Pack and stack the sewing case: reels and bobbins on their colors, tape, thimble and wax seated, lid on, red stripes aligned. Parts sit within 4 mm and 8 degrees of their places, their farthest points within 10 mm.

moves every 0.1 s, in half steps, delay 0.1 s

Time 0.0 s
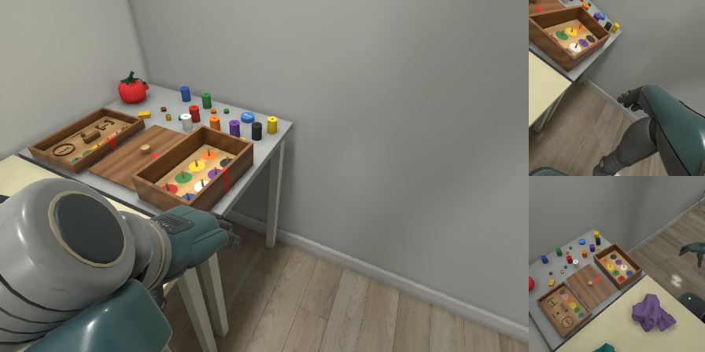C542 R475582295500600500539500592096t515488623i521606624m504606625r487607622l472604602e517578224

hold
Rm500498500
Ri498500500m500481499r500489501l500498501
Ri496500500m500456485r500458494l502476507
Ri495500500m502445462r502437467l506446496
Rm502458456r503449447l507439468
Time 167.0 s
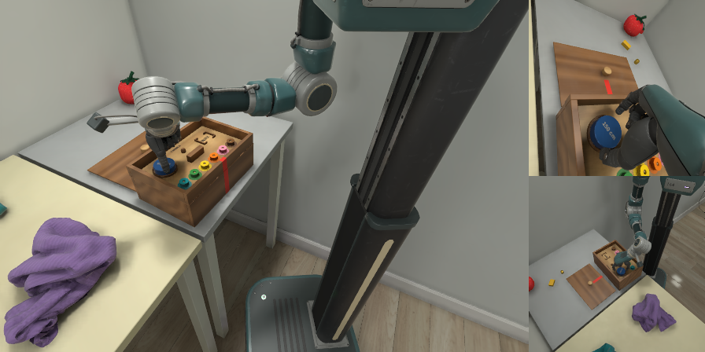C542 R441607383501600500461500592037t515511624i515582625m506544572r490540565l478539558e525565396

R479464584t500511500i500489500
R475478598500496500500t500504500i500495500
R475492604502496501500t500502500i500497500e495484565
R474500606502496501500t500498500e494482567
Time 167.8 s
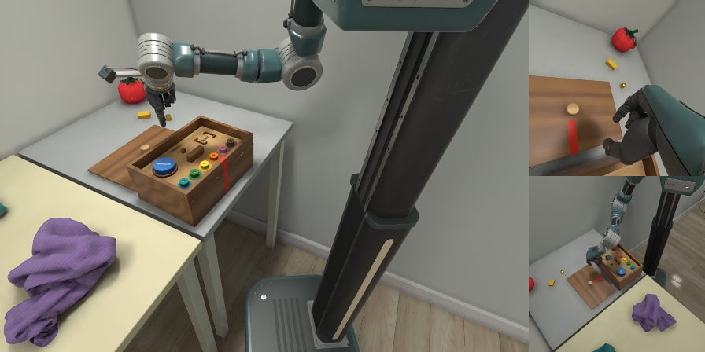C542 R430602423502600500457501590017t515524624i515567625m506543574r490540566l479539560e522560418

R477520603499496502500
R475520602500496500500
R475524602502496501500
R476528600502496501500
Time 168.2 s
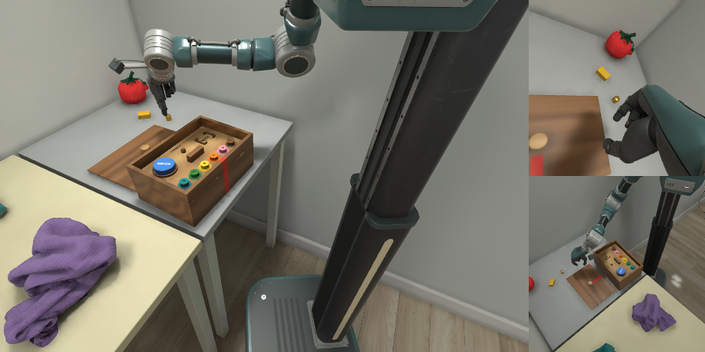C542 R424607445502600500454501589018t515524625i515569625m506543575r490540566l479539559e519556427

R477534599e472478536
R478538597500496500500
R477544592
R480550585501496503500
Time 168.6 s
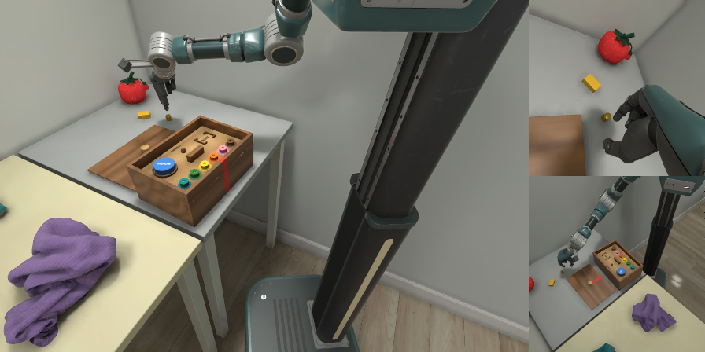C542 R419615466502600499452502588018t515524625i515569625m506543575r490540566l479539559e513551434

R487552559
R493548532
R499532508
hold
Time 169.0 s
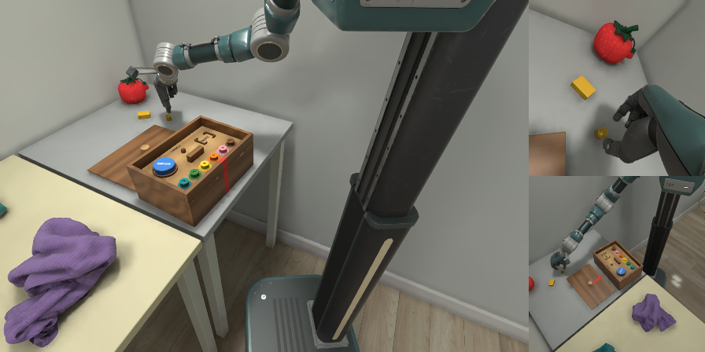C542 R416625477501600500451501587018t515524625i515569625m506543575r490540566l479539559e505550435

hold
hold
R503512497
R503526497t500505499i499499500
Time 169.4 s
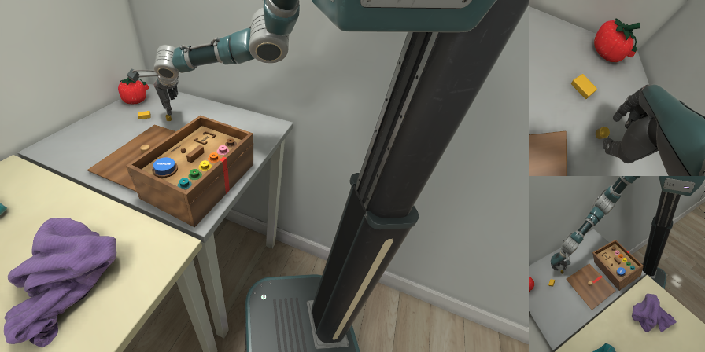C542 R416626477501600500451500587018t515524625i515569625m506543575r490540566l479539559e504550434

R502532496t500507499i499496500
R502526496500500500500i500496500
R501516498t500504500i500496500
R503510499t500503500i500496500
